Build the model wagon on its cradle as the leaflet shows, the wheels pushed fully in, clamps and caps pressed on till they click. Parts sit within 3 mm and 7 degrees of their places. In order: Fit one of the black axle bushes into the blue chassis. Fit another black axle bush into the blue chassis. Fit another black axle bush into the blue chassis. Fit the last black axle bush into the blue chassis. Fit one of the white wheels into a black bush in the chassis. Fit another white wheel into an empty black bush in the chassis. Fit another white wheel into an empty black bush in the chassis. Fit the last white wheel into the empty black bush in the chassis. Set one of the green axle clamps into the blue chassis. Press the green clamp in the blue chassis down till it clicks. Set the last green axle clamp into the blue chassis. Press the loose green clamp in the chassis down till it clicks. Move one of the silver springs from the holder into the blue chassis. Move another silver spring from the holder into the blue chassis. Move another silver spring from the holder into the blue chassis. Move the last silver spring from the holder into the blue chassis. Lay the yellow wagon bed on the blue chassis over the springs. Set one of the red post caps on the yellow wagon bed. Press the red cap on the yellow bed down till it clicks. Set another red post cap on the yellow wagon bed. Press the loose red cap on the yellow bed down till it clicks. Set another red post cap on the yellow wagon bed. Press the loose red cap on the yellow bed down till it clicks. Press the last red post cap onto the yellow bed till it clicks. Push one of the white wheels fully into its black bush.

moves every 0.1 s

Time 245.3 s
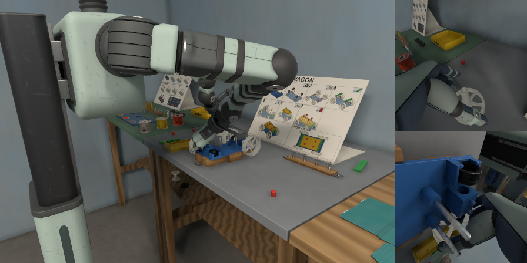C516 R500580483479554581422541452050t512497605i512580606m506538553r491536547e543508400 L529573550557580517529499404059t513510603i513412604m505464562r492466555e470484521

R503500495e500504494
R502500495e500504495
Re500500498
hold
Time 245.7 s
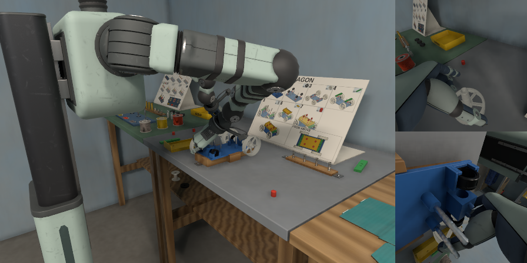C516 R501580481479554581422541452050t512497605i512580606m506538553r491536547e543508398 L528573550557580517530499404059t513510603i513412604m505464562r492466555e470483521

hold
hold
hold
R500499499
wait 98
Rt501520501i502479502
hold
hold
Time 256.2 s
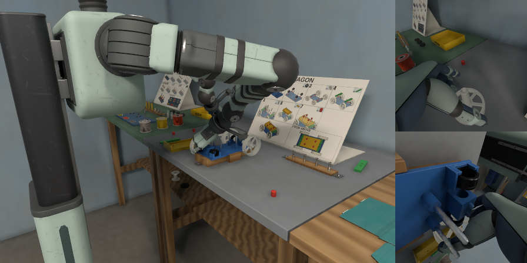C516 R501580481479555581422541452050t512497605i512581606m506538553r491536547e543508398 L529573550557580517529499404059t513510603i513412604m505464562r492466555e470483521

hold
hold
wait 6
Rt503520501i501479501 L496509501500499501500
L494519503
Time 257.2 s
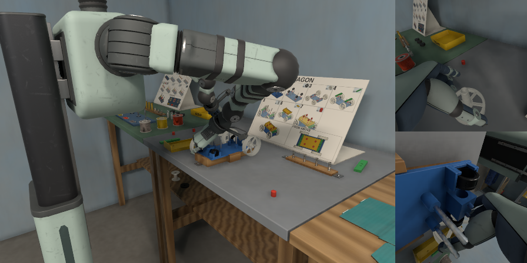C516 R501580481479555581422541452050t511497605i513580606m506538553r491536547e543508398 L528575550557580517530499405059t513510603i513412604m505464562r492466555e470485521

L496521503500499500500
L499519501
L499517498
L499513498
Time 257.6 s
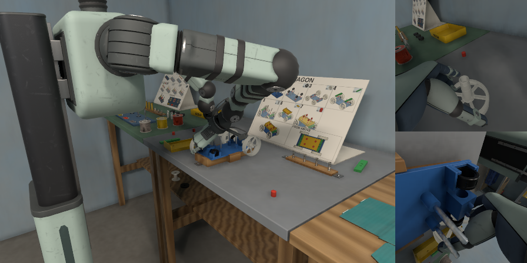C516 R501580481479555581422541452050t512497605i513580606m506538553r491536547e543508398 L527584551556581518531499405059t513510603i513412604m505464562r492466555e472492520

L499508499
L499505499
hold
hold
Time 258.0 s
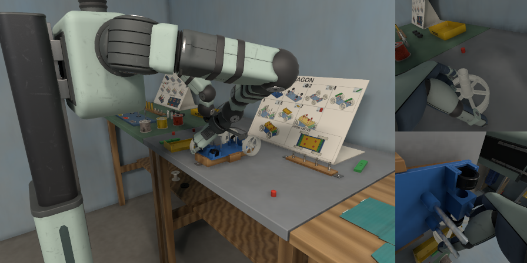C516 R501580481479554581422541452050t512497605i513580606m506538553r491536547e543508398 L527587551557581518531499405059t513510603i513412604m505464562r492466555e472494520

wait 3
L500499499
hold
hold
Rt503520501i500479501
hold
hold
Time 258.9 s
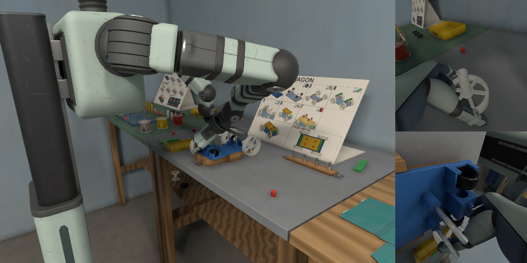C516 R501580481479554581422541452050t512497605i512580606m506538553r491536547e543508398 L527587551557581518531499405059t513510603i513412604m505464562r492466555e472494520

hold
hold
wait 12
Rt501520501i502479501
hold
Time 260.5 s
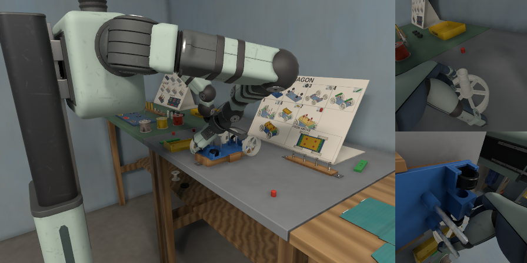C516 R501580481479555581422541452050t512497605i512580606m506538553r491536547e543508398 L527587551557581518531499405059t513510603i513412604m505464562r492466555e472494520

hold
hold
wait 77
Rt500515501i501484501 Lt500494501i500502500
Rt500505501i500495501 Lt500490501i500505501
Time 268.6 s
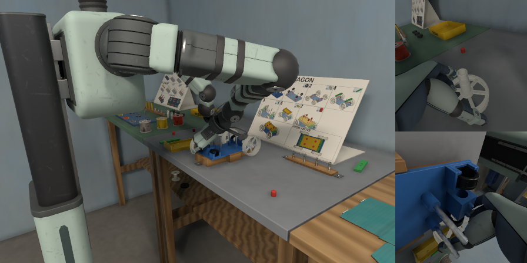C516 R501580481479555581422541452050t512497605i512580606m506538553r491536547e543508398 L527587551557581518531499405055t513507604i513414605m505464562r492466555e472494520

Rt500499500i500501500 L499500499i500505501
Lt500496501i500503500
Rt501499500 Lt500492502i500504501
Ri500499500 Lt500484502i500512502m500500498r500500498
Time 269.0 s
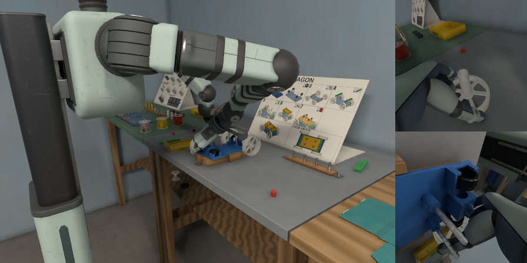C516 R501580481479555581422541452053t512495604i512582606m506538553r491536547e543508398 L527587551557581518531499405050t513504604i513419606m505464562r492466555e472494520

Rt500498500i500502500 Lt500475501i500519502m500500497
Rt501495499i501505499m500499503r500499502 Lr500500497
Ri501507498m500500505r500499504 Lm500500497
Ri501504499m500500505r500499504 L499500499500500500500t501477501i500517502m500500497r500500498
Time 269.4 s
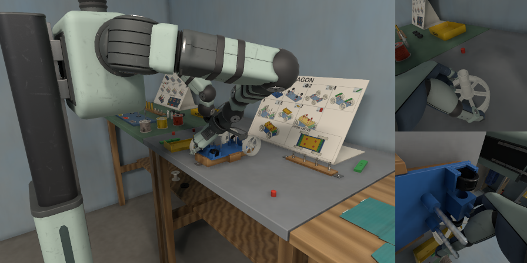C516 R501580481479555581422541452060t513490604i513587604m506537556r491535550e543508398 L527586551556580518531500405049t512504605i513420606m505464559r492466552e472494520

Rm500500505r500499505 Lr500500498
Rm500500504r500499504 Lm500500497r500500498
R499498499i500501500m500499504r500499504
R496491497 L499498500m500500497r500500498
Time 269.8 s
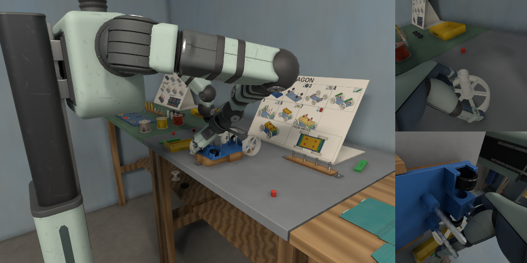C516 R501579481479555581422541452060t513490603i513588604m506537561r491534555e543508398 L527587551556581518531500405049t513503605i514420607m505464555r492466550e472494520

R493483495 L499496500
R491479494 L499493500
R491480494 L499491499t501477501m500499499r500499498
R494488496 L499493499
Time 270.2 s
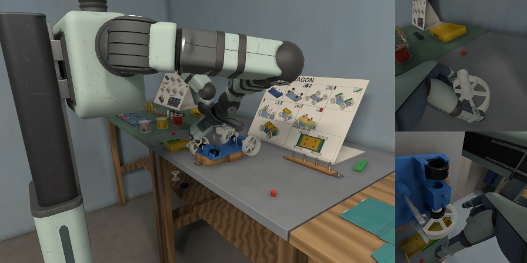C516 R498571479479554581422541453060t513490603i513588604m506536562r491534555e544504395 L527584551557580518531499405049t513503605i513420607m505463553r492466548e472492520

hold
R499499499
Lr500499499
hold
hold
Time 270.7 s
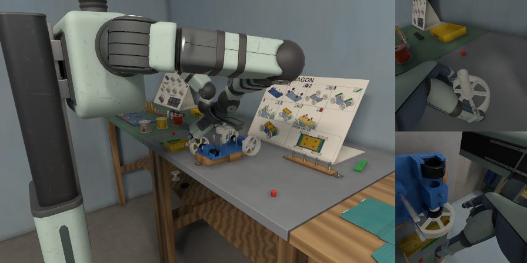C516 R498571479479554581422541452060t513490603i513588604m506536562r491534555e544504394 L527584551556581518531499405049t513503605i513420607m505463553r492465547e472492520

R487493490500499498500t500503501i500496501 L499483496499499500500
R476487479499498496500t500506501i500493501 L500467491497498500500
R479479471498495492500t500509501i500491501 L501460480492495501500
R488474468497492489500t500511500i500492499 L502462470488492501500
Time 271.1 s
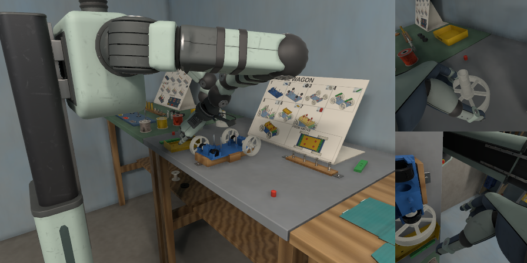C516 R490565471479557579427545449050t513495605i513578607m506536562r491534555e545499392 L527573547555582515535494406049t513503605i513420607m505463553r492464547e470482521

R502475471496490486500t500511500 L503468464487491501500
R513479476496489485500t500511500 L504475462486491502500
R521481480496489485500t500511500i500497499e498470496 L504481462485490502500
R524482482496490486500t500511500i500493500e497473496 L504484463484490501500e506485485
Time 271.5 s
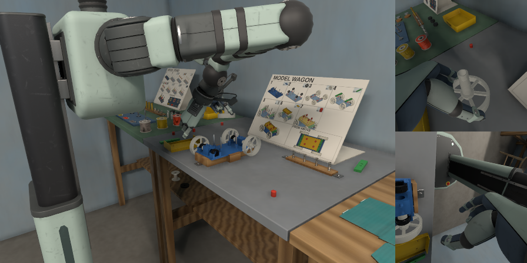C516 R495556460481566572447555436034t513508605i513573605m506536562r491534555e545485389 L528561530551586505548476415049t513503605i513420607m505463553r492464547e471474517

R527483484495490486500t500509500i500490500e496472497 L504487463484490501500e507481481
R529484486495489485500t500502500i500495500e495473499 L503488462485491501500e506486484
R531486487496489485500t500502500i500495500 L502491462485491502500e505490486
R533487488496490485500t500499500i500498500 L502492464485491502500e504493489
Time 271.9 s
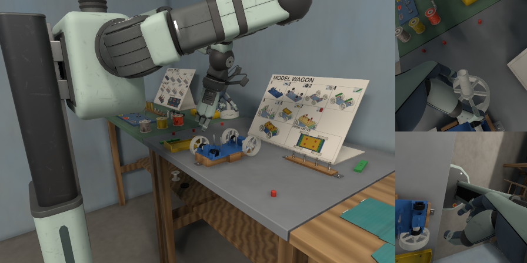C516 R508549452485575565470559425023t513515605i513565605m506536562r491534555e542474388 L529556513549587493560460431049t513503605i513420607m505463553r492464547e473467510

R535489489496490485500t500507499i500492499m500500499r500500499 L502494465485490501500e503499494
R536490490496490485500t500502500i500498500m500500501r500499500e489473502 L502496464484490501500
R537491491496490484500t500505499i500496499m499500500r500500499e486468504 L501497464484491501500
R538491492496489484500t500499500i500501500m500500501r500500501e485470505 L500498465485491501500
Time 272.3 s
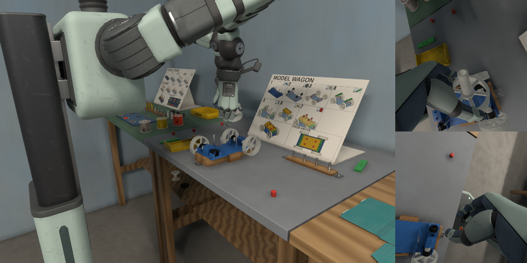C516 R525545447494582557496557418017t513519604i513560605m505536562r491534555e538462387 L530554497549585480570448451049t513503605i513420607m505463553r492464547e474467509

R539493493496490485500e486475506 L500500466485491501500
R542494493496490485500e489482506 L500500465485491501500
R543496493496490485500 L500501465485490502500
R544498494496490484500e494492507 L500503466484490502500
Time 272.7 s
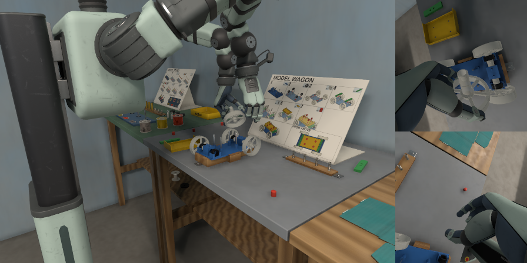C516 R543543443503586551521549416018t513518604i513560605m506536562r491534556e534454389 L530554481550581469578442475049t513503605i513420607m505463553r492464547e475471510

R545500495496490484500e494492510 L499504466484491501500
R546501497496490485500e497498509 L498505467485491501500
R548504497496490485500 L497506468485490501500
R549507498496490485500 L497507468485490501500
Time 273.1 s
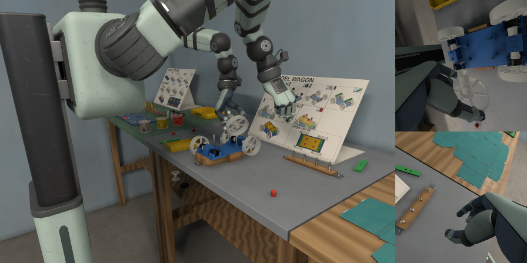C516 R565544440515587546544536418018t513518604i513560605m506536562r491534556e532453392 L530556467553574459581442500049t513503605i513420607m505463553r492464547e475480514

R549510499497490485500 L497509470485491501500
R549513501497490486500 L496511470484491501500
R548516502497491487500 L494513472484490501500
R547519503497492488500 L492516474485491501500
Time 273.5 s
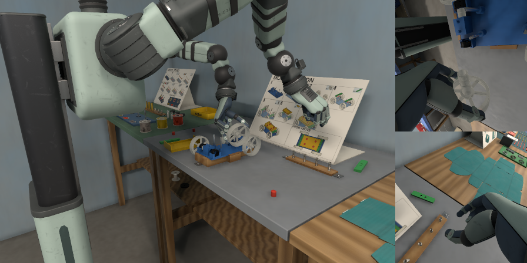C516 R588549439526586544562520424018t513518604i513560605m506536562r491534556e536459396 L528560453558565451581447525049t513503605i513420607m505463553r492464547e473492518

R545522505498493489500 L490522478485491501500
R544526507499494490500 L487526483485491501500t502476501i500516502m500499500r500499500
R542529508499495491500 L484529495488493501500
R539532509499495493500 L483529504492495500500
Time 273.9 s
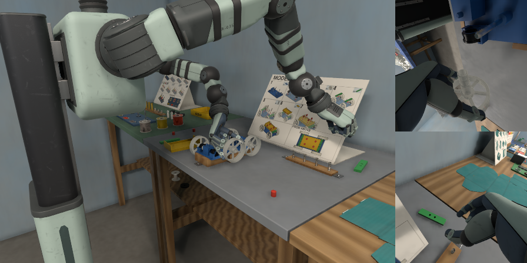C516 R609560440535583543571507430018t513518604i513560605m506536562r491534556e540472402 L524571447563556446578457545049t514503605i513420606m505462553r492464546e468508523

R536535511499496494500 L486522508496497500500
R533538511500497495500 L490514508498499500500
R527536511500498497500 L495506505
R521532510
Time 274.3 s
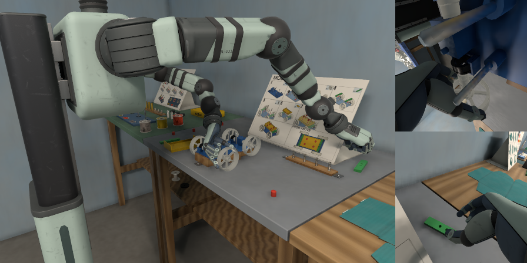C516 R624575444538582543575500433018t513518604i513561605m506536562r491534556e541494411 L520578450564554445577459549049t514503605i513420606m505462553r492463546e463513526

R513524508
R506517505
R501508502501500499500 Lt500477501
hold
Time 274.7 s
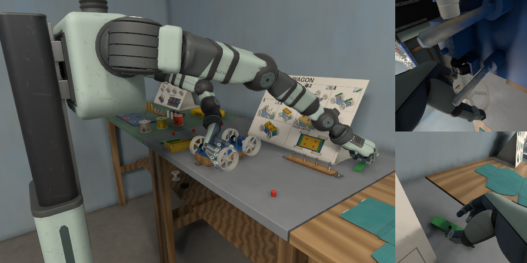C516 R629583447538582543575500434018t513518604i513561605m506536562r491534556e536510416 L520578450564554445577459549049t514503605i513420606m505462553r492463546e463513526

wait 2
R497499499
hold
L499500500
L498500500
L498500500
